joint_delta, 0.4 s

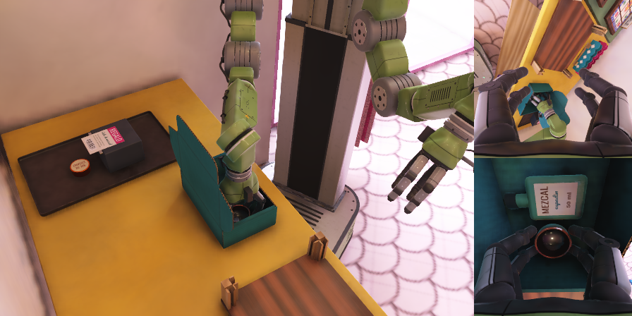R joints -30 15 30 51 141 117 18, 508 53 24, 0 1 -100, -89 46 0, 49, tips 19 -33 146, 18 33 146, -18 33 146, -18 -33 146. L joints 49 -7 48 94 115 -163 -130, 449 397 251, 52 -29 -81, 85 8 52, 80, tips 18 48 147, 18 -47 147, -18 -47 147, -18 47 147. Torso joints 695. Base. Camera 1124 437 922, -61 -39 -69, -53 85 0

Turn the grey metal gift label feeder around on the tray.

R500492523507482532483507t499496500i500504500m500503500r500497500 L500500500500500500500501t500500500i500500500m500500500r500500500 B500500500
